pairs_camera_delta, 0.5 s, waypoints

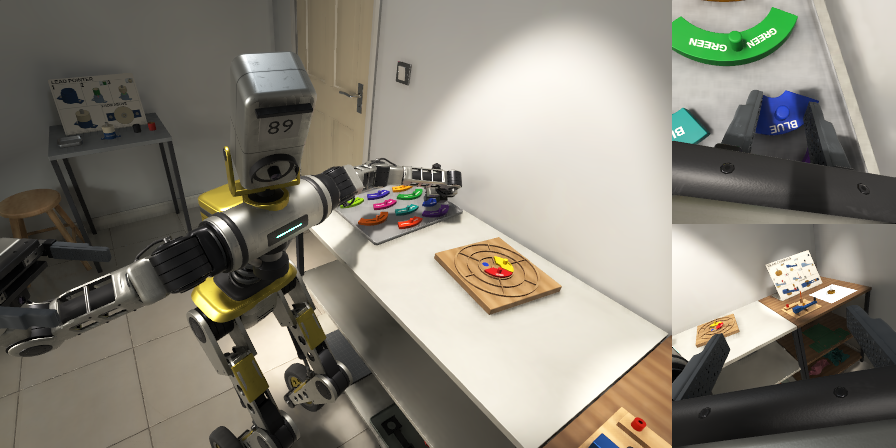R -330 74 477, 100 7 7, 2 53 -85, 110. L 391 -106 1536, -11 23 97, 99 -5 12, 40. Base. Camera 786, 3 -83 -55

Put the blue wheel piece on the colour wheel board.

R: position x=+0 y=+0 z=+0 | L: position x=+0 y=+1 z=+1 rotation rx=-0.1 ry=+0.0 rz=+0.0 grip=-13 | base forward=+0 left=+0 turn_left=+0.0
